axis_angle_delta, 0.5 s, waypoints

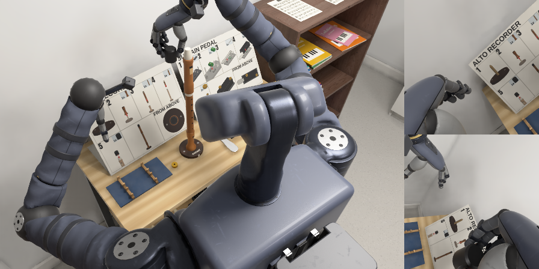R 545 -105 1274, 0 0 -100, 62 78 0, 26, tips 16 26 124, 21 66 125, 3 67 126, -12 61 121, -27 63 109. L 535 145 1136, 0 0 -100, -100 0 0, 96, tips 15 12 123, 21 -106 124, 4 -106 125, -13 -107 122, -28 -104 102. Camera -166 257 1813, 56 -37 -74, -55 -83 0

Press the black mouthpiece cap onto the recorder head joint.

right position: 4.8 -7.9 -0.7; rotation: -0.58 -0.81 0.08 0.5; gripper: 1.1; thumb: 0.0 2.0 -0.6; index: 0.0 -1.2 -0.4; middle: 0.1 -0.9 -0.3; little: 0.0 0.1 0.0
left position: 0.0 0.0 0.0
